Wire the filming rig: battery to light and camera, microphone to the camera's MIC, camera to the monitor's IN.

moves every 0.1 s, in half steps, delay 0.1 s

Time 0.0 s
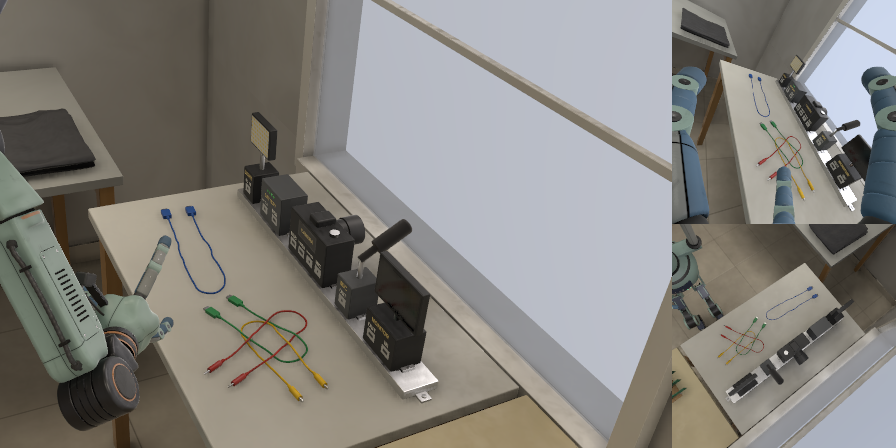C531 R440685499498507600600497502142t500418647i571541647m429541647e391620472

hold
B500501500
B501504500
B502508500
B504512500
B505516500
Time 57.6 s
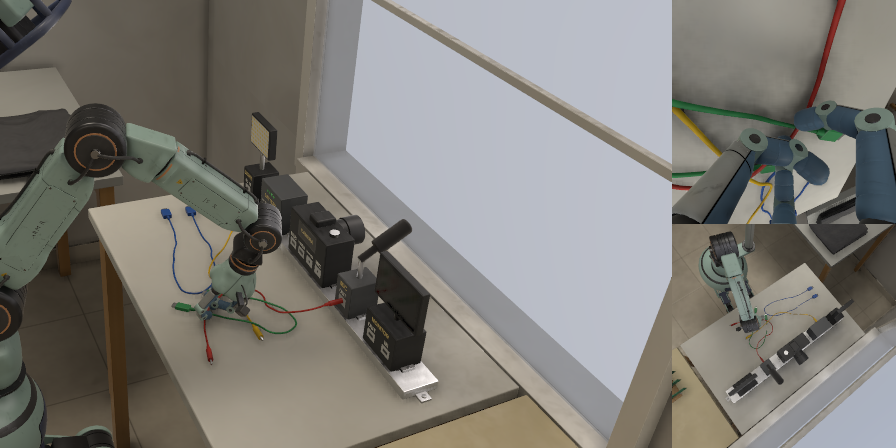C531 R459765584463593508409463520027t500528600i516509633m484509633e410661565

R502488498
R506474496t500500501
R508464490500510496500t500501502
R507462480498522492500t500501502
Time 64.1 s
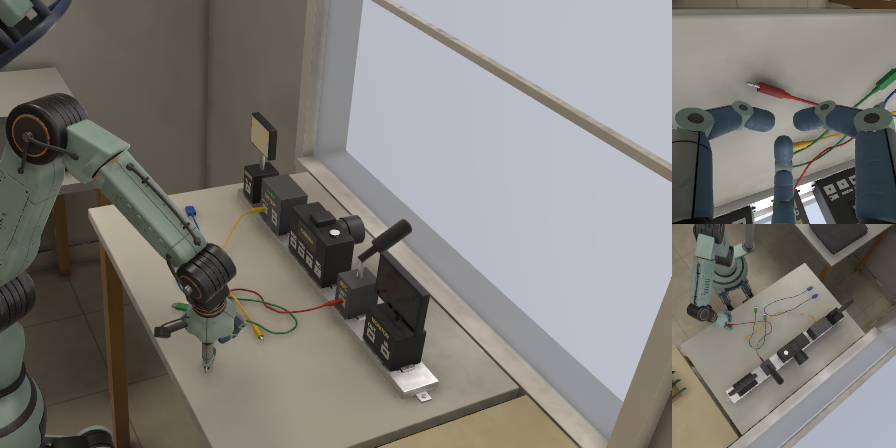C531 R463754548501593538502462593020t500482632i516509633m484509633e394652555

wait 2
Rt500511507
Rt500517501
Rt500523491
Rt500526482
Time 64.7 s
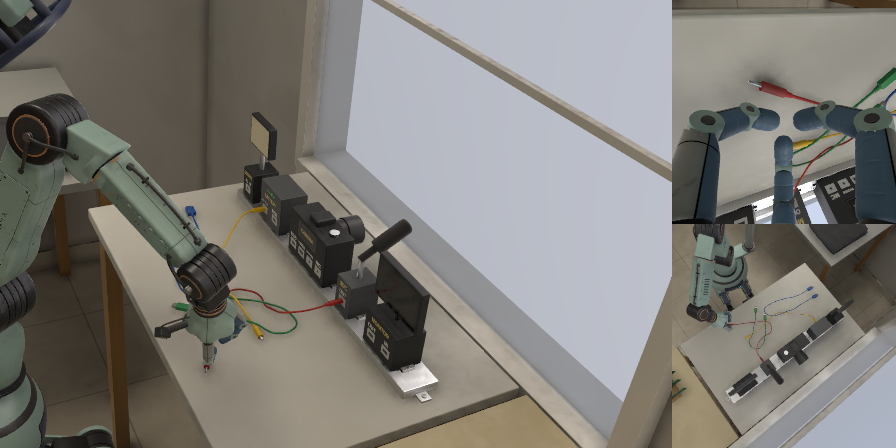C531 R463754548501593537502463593015t500490637i516509633m484509633e394652555

Rt500524480
Rt500520478
Rt500514482
hold
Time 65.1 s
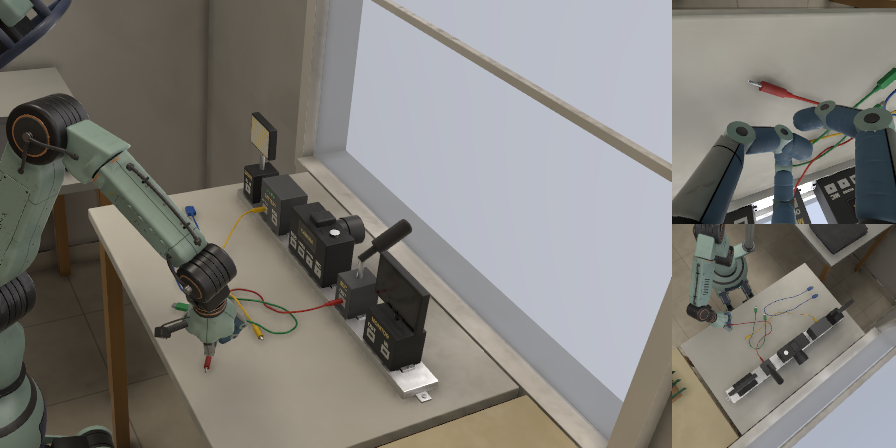C531 R463754548501593537502463593022t500520614i516509633m484509633e394652555

hold
R498512500t500501497
R494526500500498500500
R492542500
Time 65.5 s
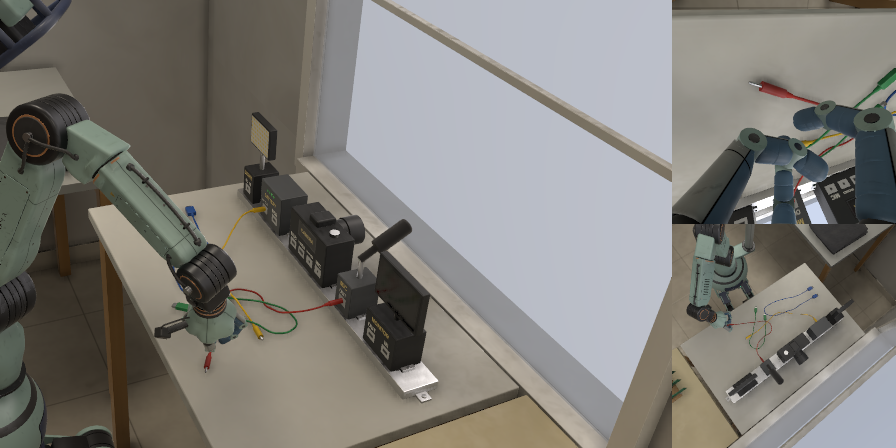C531 R463755548501593537502463593027t500528603i516509633m484509633e395652555

R490548500t500500501
R494542500
R496530498
R498514498
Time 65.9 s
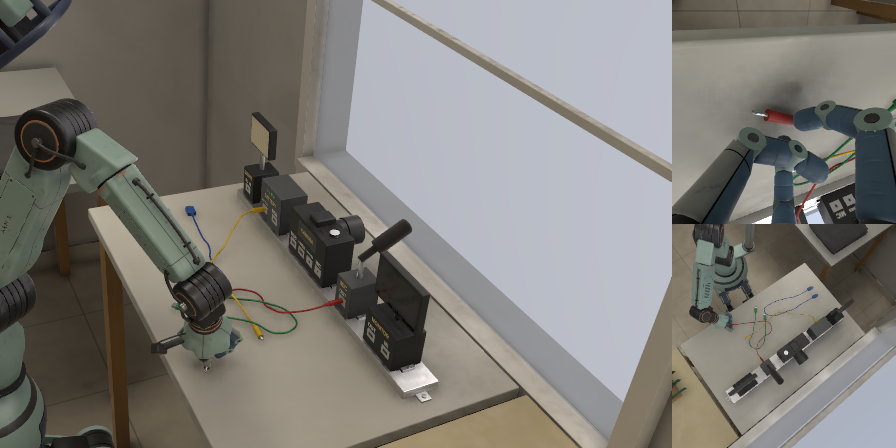C531 R461764548501593538501462593027t500528602i516509633m484509633e399654553

R500504500t500500498
Rt500500497
hold
Ri493496502m507496502
Ri492495499m507496501
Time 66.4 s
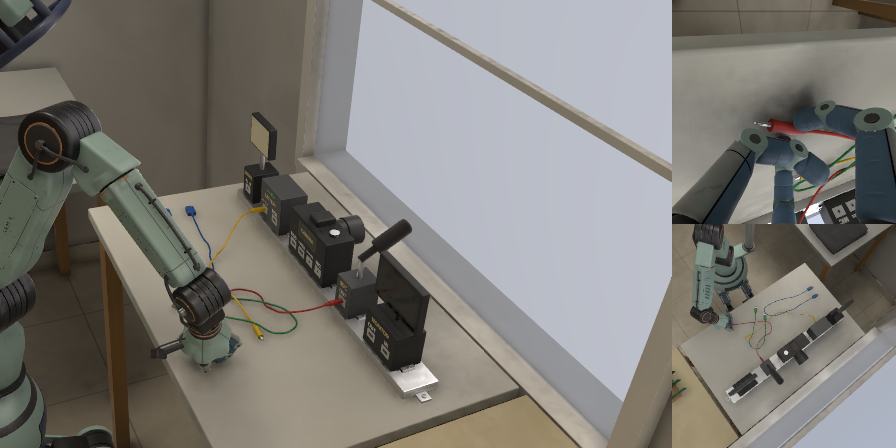C531 R461766548501593538501462593027t500528600i516509633m484509633e399654553

Rt500500501i488493491m512494491
Ri493496501m512493491
Rt500500502i488495490m512494491
Rt500500502i487497490
